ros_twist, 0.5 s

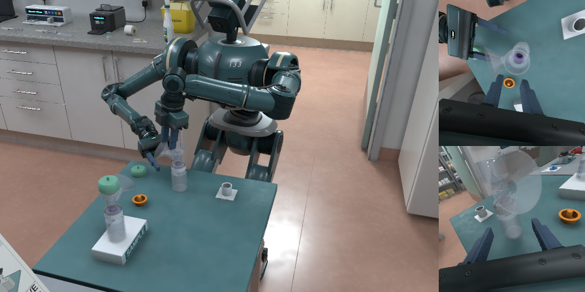R 434 -36 71, 46 84 -28, 88 -48 -2, 70. L 488 12 192, 0 -17 -99, 39 91 -16, 32. Base. Camera 1380 645 796, -77 -40 -50, -46 89 0

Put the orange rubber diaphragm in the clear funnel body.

right_twist: {linear: {x: 0.000, y: -0.128, z: 0.007}, angular: {x: -0.40, y: 0.37, z: -0.35}}
right_gripper: {position: 0.070}
left_twist: {linear: {x: 0.088, y: -0.036, z: -0.083}, angular: {x: -0.51, y: 0.51, z: 1.62}}
left_gripper: {position: 0.032}
cmd_vel: {linear: {x: 0.000, y: 0.000}, angular: {z: 0.000}}
